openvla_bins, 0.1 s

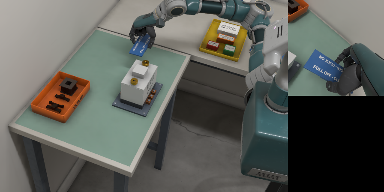R -9 -202 1423, -7 70 71, -94 -29 19, 31, tips 15 15 124, 15 76 125, 6 44 64, -9 41 57, -21 40 52. Base. Camera 977, 7 -70 -71

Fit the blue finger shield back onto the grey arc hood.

128 132 111 128 129 128 42 128 128 128 128 128 128 128 129 127 127 129 127 128 128 128 128 128 128
